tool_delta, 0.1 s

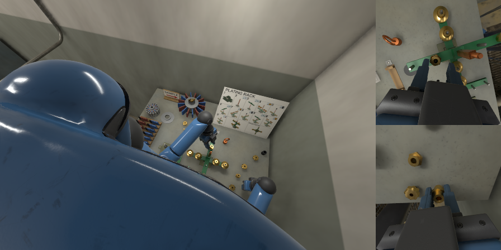R 349 851 33, 1 100 0, 98 -1 -19, 25. L 134 736 265, 23 94 -25, -74 0 -67, 39. Base. Camera 1752, 0 88 48, 100 0 0

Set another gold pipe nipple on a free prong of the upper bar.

R534469481500500502489 L487512489502500495500 B500500500
